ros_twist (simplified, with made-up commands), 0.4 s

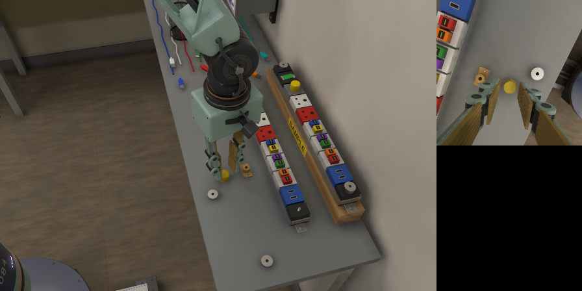R 691 61 53, 1 0 -100, -97 -25 -1, 34. Base. Camera 532 -459 817, 16 60 -78, 97 -25 1

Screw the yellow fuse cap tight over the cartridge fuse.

twist: {linear: {x: -0.001, y: 0.001, z: -0.038}, angular: {x: 0.00, y: 0.00, z: 0.00}}
gripper: {position: 0.034}
cmd_vel: {linear: {x: 0.000, y: 0.000}, angular: {z: 0.000}}
